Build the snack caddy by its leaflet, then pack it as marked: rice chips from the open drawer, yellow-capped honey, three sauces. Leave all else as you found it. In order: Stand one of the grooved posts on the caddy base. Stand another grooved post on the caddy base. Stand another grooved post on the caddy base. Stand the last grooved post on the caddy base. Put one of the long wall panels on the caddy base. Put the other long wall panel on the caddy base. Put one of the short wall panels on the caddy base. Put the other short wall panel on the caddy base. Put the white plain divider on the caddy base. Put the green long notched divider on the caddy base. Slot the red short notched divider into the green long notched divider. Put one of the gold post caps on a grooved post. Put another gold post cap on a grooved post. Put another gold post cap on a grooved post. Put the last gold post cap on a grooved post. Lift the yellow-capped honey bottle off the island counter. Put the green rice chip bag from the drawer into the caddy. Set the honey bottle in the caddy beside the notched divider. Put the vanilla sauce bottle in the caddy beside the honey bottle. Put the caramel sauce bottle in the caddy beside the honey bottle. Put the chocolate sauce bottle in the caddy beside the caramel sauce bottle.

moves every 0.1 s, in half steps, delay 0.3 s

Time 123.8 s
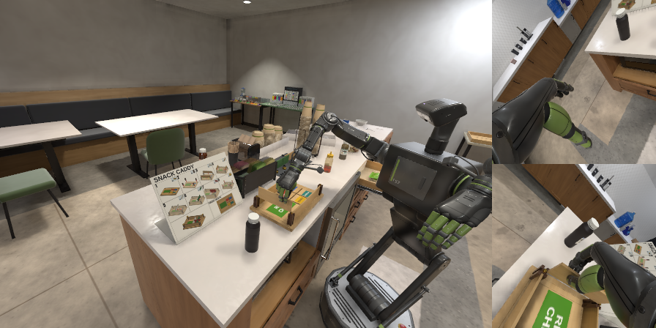C526 R550639450489599499436492423001t515539624i524555625m506555625r490542556l478542551e610562527 L633597357500600500595500533096t515512623i521394624m504394625r487393622l472396602e714581327

R502508501
R502510501e494512500
R502510501
R501506504
hold
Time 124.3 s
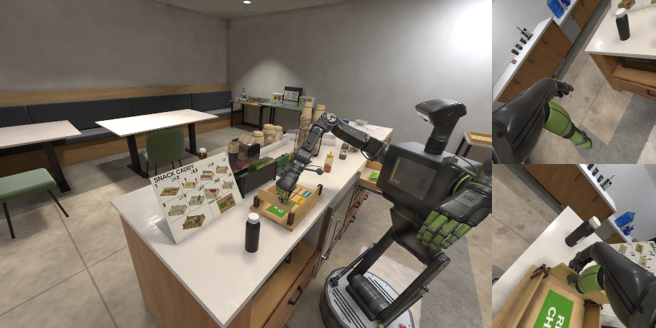C526 R550641449489599499436492423001t515539624i524555625m506555625r490543556l478542551e610564527 L633597357500600500595500533096t515512623i521394624m504394625r487393622l472396602e714581327

hold
hold
R502508501
R502518501e493516496
R502530501e491522497
R501536502e490524495
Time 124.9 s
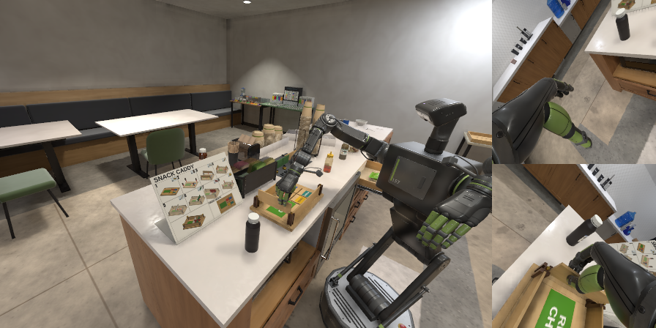C526 R550643450489599498436492423001t515539624i524555625m506555625r490543556l478542551e609565526 L633597357500600500595500533096t515512623i521394624m504394625r487393622l472396602e714581327

R501536502e490524495
R503522503
R503508503
R503500503
hold
